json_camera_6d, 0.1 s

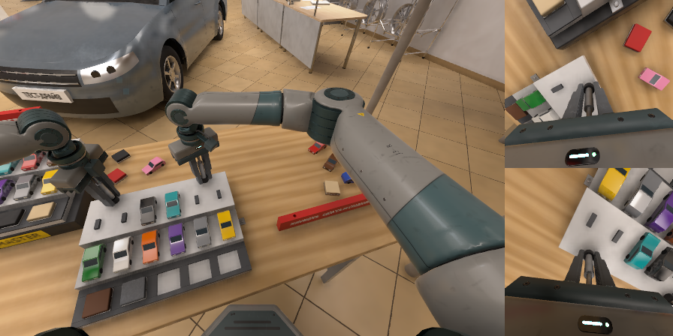R -162 31 658, 0 67 74, -78 46 -42, 25. L -432 92 602, 0 67 74, 3 -74 67, 25. Base. Head 0 48. Camera 595, 0 -67 -75
{"right": {"position": [-0.162, 0.031, 0.658], "rotation": [0.627, 0.581, -0.520, -0.779, 0.464, -0.421], "gripper": 0.025}, "left": {"position": [-0.432, 0.092, 0.602], "rotation": [-0.999, -0.025, 0.024, 0.035, -0.745, 0.667], "gripper": 0.025}, "base": [0.000, 0.000, 0.000], "head": [0.001, 0.837]}

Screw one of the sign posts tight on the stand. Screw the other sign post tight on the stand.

{"right": {"position": [-0.162, 0.031, 0.658], "rotation": [0.031, 0.743, -0.668, -1.000, 0.021, -0.024], "gripper": 0.000}, "left": {"position": [-0.432, 0.093, 0.602], "rotation": [-0.777, -0.467, 0.422, 0.629, -0.578, 0.520], "gripper": 0.000}, "base": [0.000, 0.000, 0.000], "head": [-0.002, 0.837]}
